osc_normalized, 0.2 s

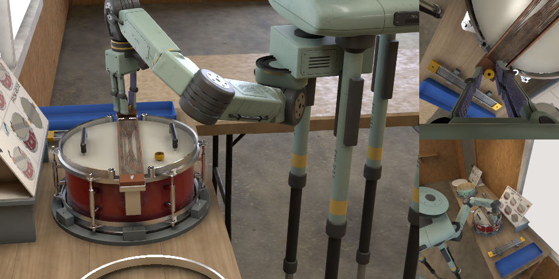R 610 -86 1007, 0 0 -100, 83 56 0, 26. Base. Camera 826 1581 1658, -23 -88 -41, -97 25 1

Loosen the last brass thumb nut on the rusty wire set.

[0.000, 0.000, 0.000, 0.000, 0.000, 0.000, 0.56, 0.000, 0.000, 0.000]
